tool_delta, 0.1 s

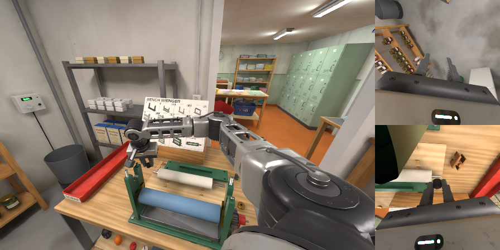R -176 396 441, 1 96 27, -100 2 -4, 21. L -447 207 -162, -37 88 30, 44 45 -78, 38. Base. Head -50 25. Camera 536, 0 42 91, 100 0 0

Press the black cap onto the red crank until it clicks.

R508494504494491490479 L501502497500500500500 B500500500 E501500
